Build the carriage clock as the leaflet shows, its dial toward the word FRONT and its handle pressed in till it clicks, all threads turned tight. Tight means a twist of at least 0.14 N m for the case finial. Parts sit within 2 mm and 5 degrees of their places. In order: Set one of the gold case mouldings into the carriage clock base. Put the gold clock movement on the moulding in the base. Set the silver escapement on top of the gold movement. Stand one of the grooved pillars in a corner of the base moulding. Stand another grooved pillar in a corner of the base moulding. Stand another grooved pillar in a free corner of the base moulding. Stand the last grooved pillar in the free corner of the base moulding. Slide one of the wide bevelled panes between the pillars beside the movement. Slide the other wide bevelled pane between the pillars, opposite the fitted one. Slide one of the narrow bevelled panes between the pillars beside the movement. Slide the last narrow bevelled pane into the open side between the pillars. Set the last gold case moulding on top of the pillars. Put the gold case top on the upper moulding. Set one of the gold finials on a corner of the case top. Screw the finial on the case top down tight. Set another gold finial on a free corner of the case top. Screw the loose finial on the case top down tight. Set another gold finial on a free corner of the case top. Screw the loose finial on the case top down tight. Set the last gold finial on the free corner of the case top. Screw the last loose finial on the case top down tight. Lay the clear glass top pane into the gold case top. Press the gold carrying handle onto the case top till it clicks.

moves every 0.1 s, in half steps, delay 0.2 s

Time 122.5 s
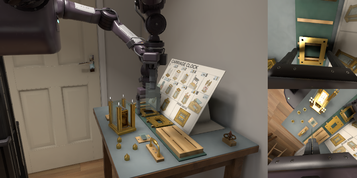C516 R509541419500600500510500600002e503441350 L516595480500600499595500532098e462479506

R427466548500432500500e491466552
R429474546500440500500e493476552
R439490541500452502500e497488550
R451510531500464502500
R470528519500476500500
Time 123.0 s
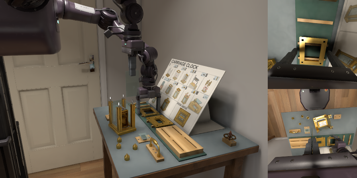C516 R492535430500600500457500591002e501434364 L515595480500600499595500532098e462479506

R488538508
R498534500502498500500
R498524496
R498512498
hold
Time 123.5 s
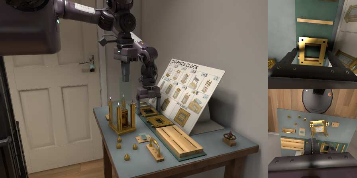C516 R489543433500600500448500585002e502438369 L516595480500600499595500532098e462479506

hold
hold
R500502498
R500504496
R498508496
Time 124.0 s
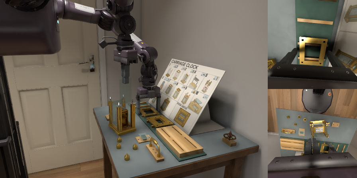C516 R489544433500600500448500585002e503438369 L516595480500600499595500532098e462479506

R498510498
R498510500
R496510500
R496508500
R498504498
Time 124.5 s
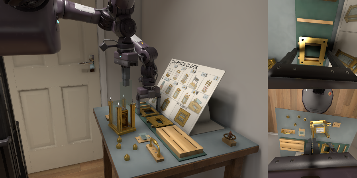C516 R489547433500600500448500585002e503440370 L516595480500600499595500532098e462479506

R498502498
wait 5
R498498498
hold
hold
R498510498
R498526498
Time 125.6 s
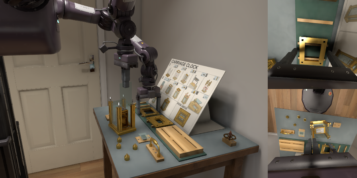C516 R489548433500600500448500585002e503441370 L516595480500600499595500532098e462479506

R498548498
R498564500e509538522
R498570500e507540526
R498566498
R498556498
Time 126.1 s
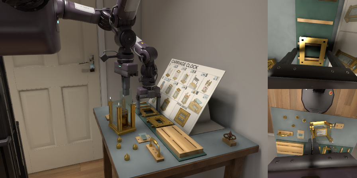C516 R489560433500600500448500585002e505449375 L516595480500600499595500532098e462479506

R498542498
R498528498
R498516498
R498506498
hold
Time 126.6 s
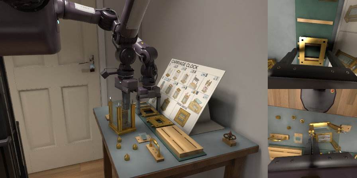C516 R489573433500600500448500585002e506456378 L516595480500600499595500532098e462479507

hold
R498500498500500500511 L498498498502500500460
L498498498502500500460
L498498500500500500460
L498498500500500500460
L498498500500500500460
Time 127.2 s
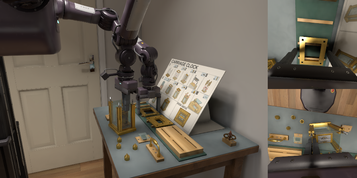C516 R489573433500600500448500585003e506456378 L516595480500600500595500532082e462479506

L496498498500500500490
R498492500 L496490498500500500490
R498478500 L498478498500500500490
R498462498 L496454496500498500500
R498450498 L490428490500496500500
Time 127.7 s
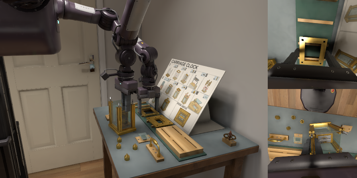C516 R489572432500600500448500585013e506455377 L515594480500600500595500532082e462477507

R510450488 L482412480500494500500
R529460473 L471410467500492500500e492450520
R551478457500508500500 L463414457500490500500
R571494446500520500500e499488446 L457420447500490500500
R581508452500538500500e501504454 L453430441500490502500
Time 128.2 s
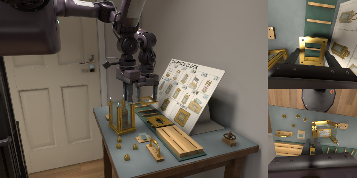C516 R496560427500600500450500587013e506448367 L510571473501600500592499538082e459465514

R581518468500558500500e505524470 L448436437500490502500
R572524492500568500500 L442444435500490500500
R562526518500572500500 L440450432498490500500e506480486
R547528537498572500500 L440462430498490502500e513472476
R535528551498572498500 L442472433500492502500e519470462
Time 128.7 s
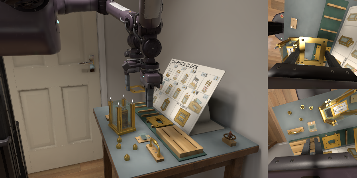C516 R515565421500600501494499600013e507453361 L497556458501600500589499546082e458457514

R525528557500572498500 L447490441500494500500e519486464
R519528560500572498500 L457508453500496500500
R514528564500572500500 L471524467498496500500
R510530568500572500500 L486534486
R508534566500566498500 L496532498
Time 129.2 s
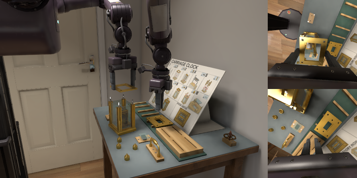C516 R524574437499600500565501576013e507466376 L484554441500600500585500552082e463456506

R507538560500556498500 L498522502
R503538544500542500500 L496510500
R499538522502526500500 L496502498
R498532506502512498500
R498520500500504498500
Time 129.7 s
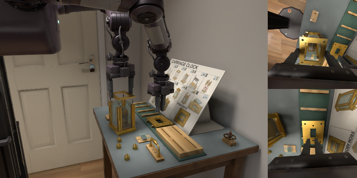C516 R526583451499600499591501540013e503479390 L483560442500600499585500553082e464459505

R498510498
hold
hold
R498498500 L498498500
hold
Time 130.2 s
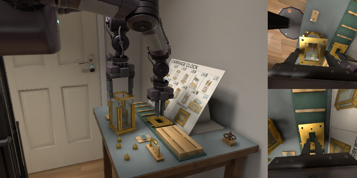C516 R526588452500600500593500537013e502481392 L483560441500600499585500552082e464459505

hold
hold
hold
L498498498
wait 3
L498502498
L498508498500502500500
L498510498
L498510500
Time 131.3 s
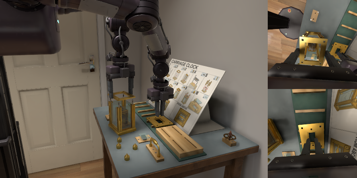C516 R526588452500600500593500537013e502481392 L483561441500600499585500552082e464460505

L498508500
L498504500
L496502498
hold
hold
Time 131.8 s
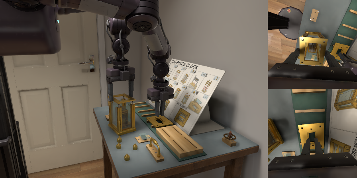C516 R526588452500600500593500537013e502481392 L484563441500600499586500552082e464461505

hold
L498508500
L498518500
L498518498
L498512498
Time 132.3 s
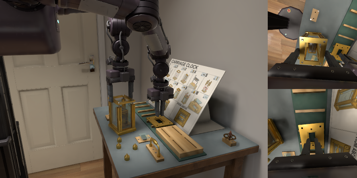C516 R526588452500600500593500537013e502481392 L483566441500600499586500552082e464463504

hold
L498500500
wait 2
R498500498500500500540
R498502498500500500540
R498504498500500500540
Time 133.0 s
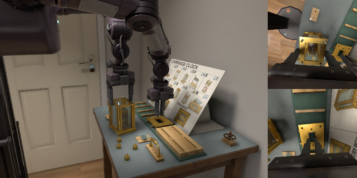C516 R526588452500600500593500537013e501482392 L483568441500600499586500552082e465464504

R496504498500500500540
R496504498500500500540
R498506500500500500540
R498506500500500500540
R496508498500500500540
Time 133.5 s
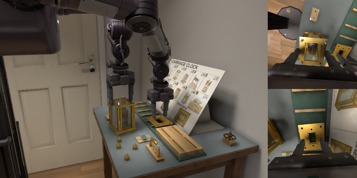C516 R526589452500600500593500537053e501483392 L483568441500600499586500552082e465464504

R498514498500500498540
R498520498500498498536
R498518498
R496512498 L498500498500500500500
hold
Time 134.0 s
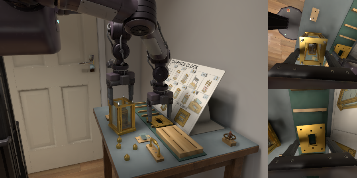C516 R526594452500600500592500538103e500485394 L483568441500600499586500552082e465464504

hold
hold
R498498498502500500460 L496500498500500500510
R498498498502500500460
R498498498500500500460
R498498500500500500460 L498500500
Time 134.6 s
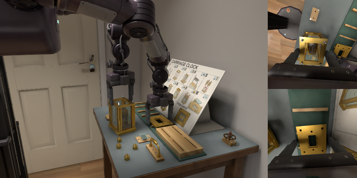C516 R526595452500600500592500538099e500486393 L483568441500600499586500552086e465464504

R498498500500500500460
R498498500500500500490
R496498498500500500490 L498490500
R496498498500500500490 L498476498e500478498
R496490498 L494458506e494468508
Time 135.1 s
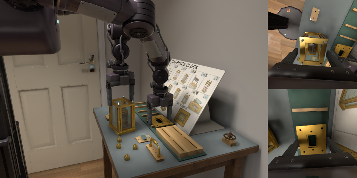C516 R526595452500600500592500538088e500486394 L483567441500600499586500552092e465464504

R496474498 L485440522500504500500
R496446498 L475434545500506500500
R492416498500498500500e520448480 L464438567500508500500
R480400496500496500500e523436475 L458446583500510500500
R462396489498494500500e519438468 L454454591500512500500
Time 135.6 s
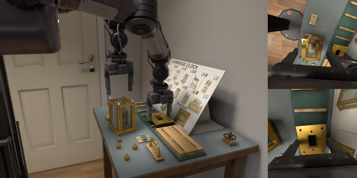C516 R526587451500600500592500538088e503479390 L480554448501600500587500549092e457453514

R446402485498492500500 L452464591502512502500
R432410482500492502500 L454470591502512502500
R423422478500492502500e507444468 L454476593502512500500
R413432476500492500500e500436480 L454484593500510500500e389502557
R405446474498492500500e496438488 L456496583500508500500
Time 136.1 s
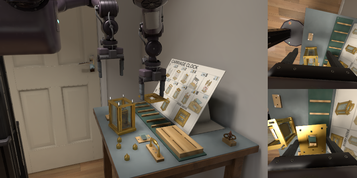C516 R511560448500600500589500545088e507463379 L467543476501600500593500538092e431449535

R403460474498492502500e494454496 L464510567500506500500
R411480474500494502500e496480498 L475518545502504502500
R425502478500494502500 L489518522
R448524483 L498514504502502500500
R474538489
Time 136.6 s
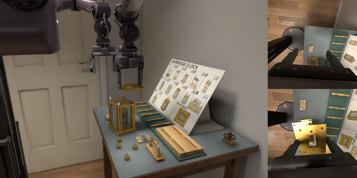C516 R488551443501600500586499551088e506453377 L458545492500600499594500533092e412453543

R490536496
R496524500
R496512498
hold
L498498498
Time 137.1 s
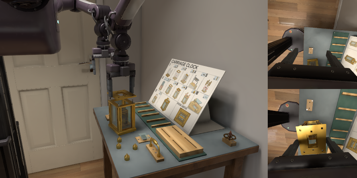C516 R484560441500600499586501552088e506459379 L459546493500600500595500532092e412453543

hold
hold
hold
R498502498
R498506498500498500500
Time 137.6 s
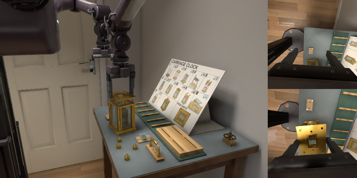C516 R484560441500600499586500552088e506459379 L459546493500600500595500532092e411453543

R498508496
R498508496
R498508496
R498504498
R498500498
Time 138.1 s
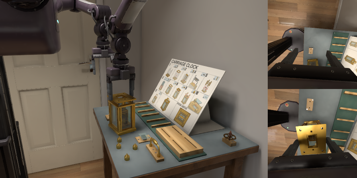C516 R484563441500600499585501552088e506460380 L459546493500600500595500532092e411453543

hold
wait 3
R500498496
hold
hold
hold
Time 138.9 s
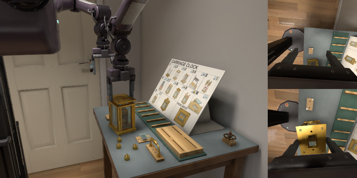C516 R484563441500600499585501552088e507461380 L459546493500600500595500532092e411453543

R498504496
R498512496
R498512496
R500508498
R500504498
hold
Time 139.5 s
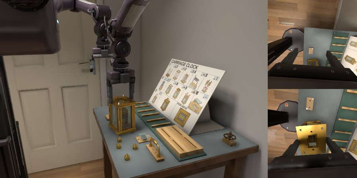C516 R484566441500600499585501552088e507462380 L459546493500600500595500532092e412453543

hold
R498500496500500500510
R498500496500500500509
hold
hold
hold
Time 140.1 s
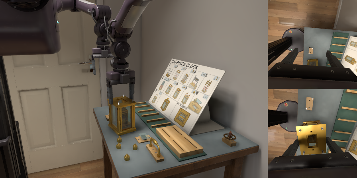C516 R484566441500600500585500553088e507463380 L459546493500600500595500532092e412453543

hold
hold
hold
R498490498
R498478498
R498462492502502500500
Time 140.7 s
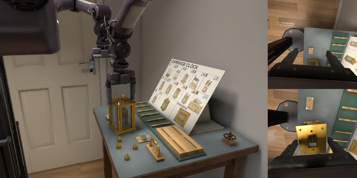C516 R484565441500600500585500552097e507462380 L459546493500600500595500532092e412453543

R498446482504504502500e503466466
R497452458504506502500e505468444
R496478428506510504500e506488414
R496514414510514506500e503512398
R498546416512514506500
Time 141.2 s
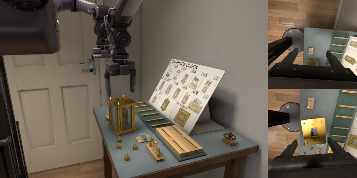C516 R483556432498600503588500548097e508456367 L459546493500600500595500532092e412453543

R498570428512514504500
R495582448510514504500
R497582466508512504500 L498500500
R498578482508510502500
R498566492506508500500e496536492
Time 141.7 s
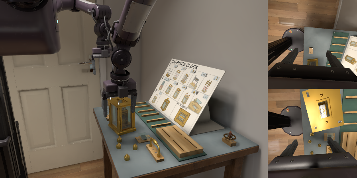C516 R483574415494599513593500536097e506469345 L459546493500600500595500532092e411453543

R498552496
R498536498502502500500
R498522500
R498512498
hold
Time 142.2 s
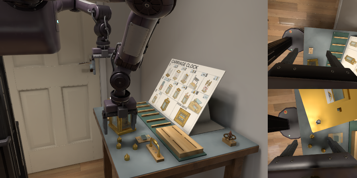C516 R483588415495598517595500532097e505476344 L459546493500600500595500532092e412453543

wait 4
R498498500
hold
hold
hold
R498514500500500500460
R498528498500500500460
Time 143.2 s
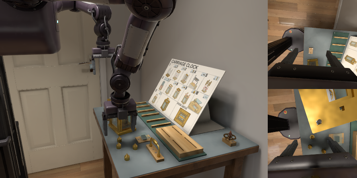C516 R483588415495598517595500532097e505477344 L459546493500600500595500532092e412453543

R498536498500500500460e496530506
R500538500e492538500
R498530498e494528500
R498518498500500500460e498514502
R498508498500500500460
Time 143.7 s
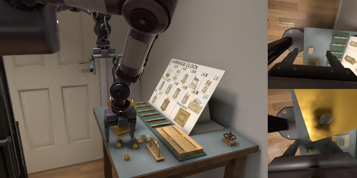C516 R483597415494598516595500532073e504484345 L459546493500600500595500532092e412453543

R498500500500500500473
hold
hold
hold
hold
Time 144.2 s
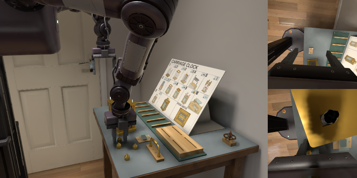C516 R483598415494599516595500532031e504485345 L459546493500600500595500532092e412453543

R498500498500500500469
hold
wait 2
R498492498
R498476498
R500450500
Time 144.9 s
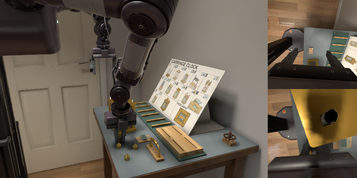C516 R483598415494599516595500532015e504484345 L459546493500600500595500532092e412453543

R500422500
R498404500
R498394506e504442488
R500392516e506438504
R501396526e508444514
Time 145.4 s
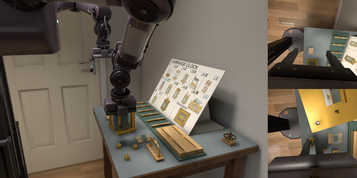C516 R483579415494598516595500532015e504473340 L459546493500600500595500532092e412453543

R501400540e507450528
R501406554e511452542 Le504500498
R502418568500498500500e510456562
R504432582e510460578
R504456590
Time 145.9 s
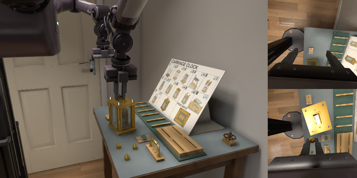C516 R484550428494599516594500533015e506459349 L459546493500600500595500532092e412453543

R506480598
R504514586
R503542560
R501556530
R500552510
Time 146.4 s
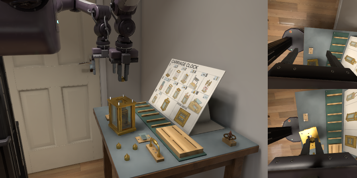C516 R485547450494599516594501533015e508459372 L459547493500600500595500532092e412453543

R500540498
R498526496
R498514496e500500504
Re500498502
hold
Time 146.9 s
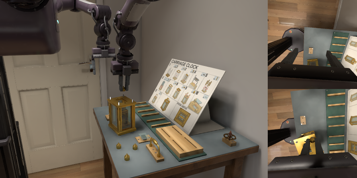C516 R485558453494598516594500533015e508464375 L459546493500600500595500532092e412453543

hold
hold
hold
hold
R498498496
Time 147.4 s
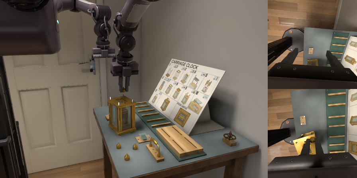C516 R486559453494598516594500533015e508464375 L459546493500600500595500532092e412453543

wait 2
R498504496
R498510496
R498514496
R498514498
R498512498
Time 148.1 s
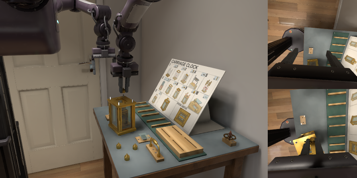C516 R486561453494599516594500533015e508465375 L459546493500600500595500532092e412453543

R498508498
hold
hold
hold
R498504498
